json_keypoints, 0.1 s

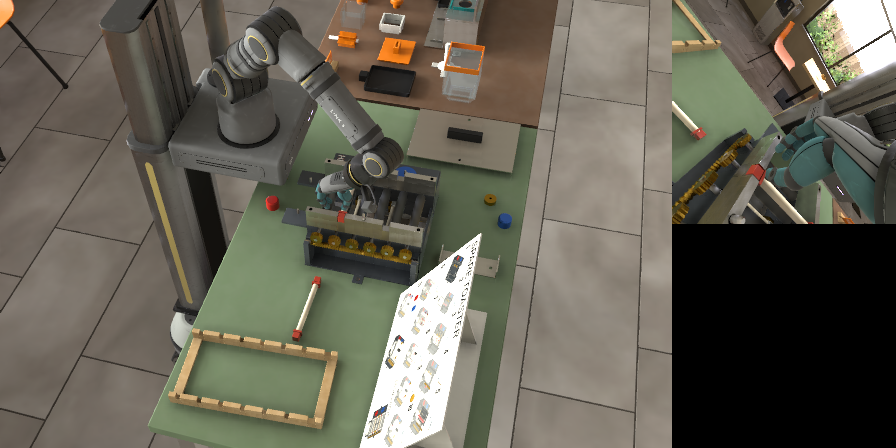R 330 -198 182, 0 16 -99, -100 2 0, 22, tips 12 22 105, 18 57 106, 3 57 106. Base. Camera 668 -1268 1458, -19 61 -77, 96 27 -3
{"arm": {"points": [329.6, -216.8, 300.4, 351.2, -198.1, 181.9, 308.7, -197.3, 181.9], "thumb": [12.3, 21.9, 104.7], "index": [17.5, 57.3, 105.9], "middle": [3.0, 56.7, 105.7]}, "base": [0.0, 0.0, 0.000]}

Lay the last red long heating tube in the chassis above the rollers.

{"arm": {"points": [316.7, -288.0, 301.1, 338.2, -279.1, 181.5, 295.3, -278.3, 181.5], "thumb": [12.4, 22.0, 104.8], "index": [17.5, 57.4, 105.8], "middle": [3.1, 56.7, 105.7]}, "base": [-0.1, 0.0, 0.000]}
